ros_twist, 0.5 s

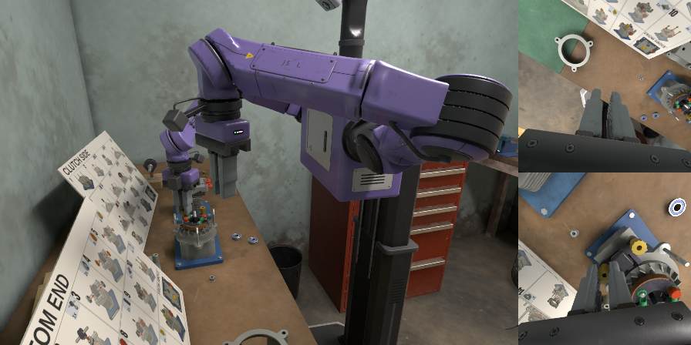R 520 -38 110, 0 0 -100, -88 47 0, 16. L 420 329 317, 0 0 -100, 48 -88 0, 13. Base. Camera 450 849 534, -16 -93 -34, -98 18 -1

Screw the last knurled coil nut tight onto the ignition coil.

right_twist: {linear: {x: 0.001, y: 0.000, z: 0.000}, angular: {x: 0.00, y: 0.00, z: -1.97}}
right_gripper: {position: 0.000}
left_twist: {linear: {x: 0.000, y: 0.000, z: 0.000}, angular: {x: 0.00, y: 0.00, z: 0.00}}
left_gripper: {position: 0.013}
cmd_vel: {linear: {x: 0.000, y: 0.000}, angular: {z: 0.000}}
